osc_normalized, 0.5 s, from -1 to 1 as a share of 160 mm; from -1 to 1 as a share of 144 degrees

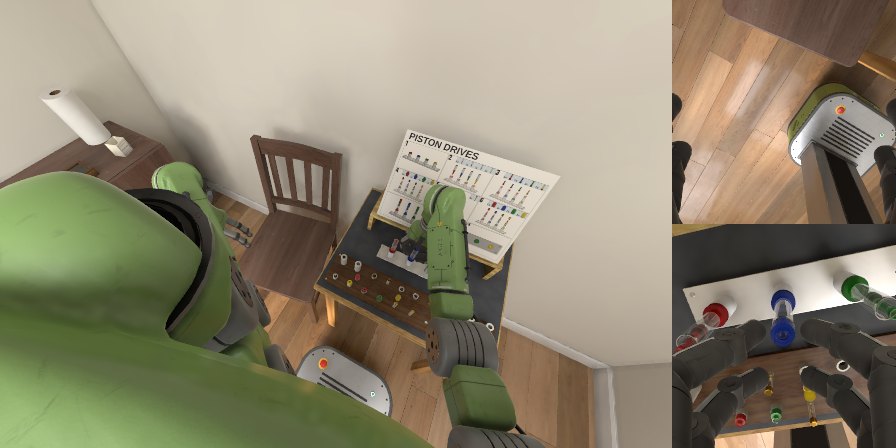R 532 -22 120, 0 0 -100, -17 -99 0, 21, tips 18 -19 147, 18 19 147, -18 19 147, -18 -19 147. L 259 504 185, 0 0 -100, 51 -86 0, 126, tips 18 74 147, 18 -74 147, -18 -74 147, -18 74 147. Base. Camera 95 35 827, 49 26 -84, 47 -88 0

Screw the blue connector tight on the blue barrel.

[0.027, -0.085, -0.003, 0.000, 0.001, 0.326, 0.66, 0.000, 0.000, 0.000, 0.000, 0.000, 0.000, 0.000, 0.000, 0.000, 0.000, 0.000, 0.000, 0.000, 0.000, 0.000, 0.000, 0.000, 0.000, -1.00, 0.000, 0.000, 0.000, 0.000, 0.000, 0.000, 0.000, 0.000, 0.000, 0.000, 0.000, 0.000, 0.000, 0.000, 0.000]
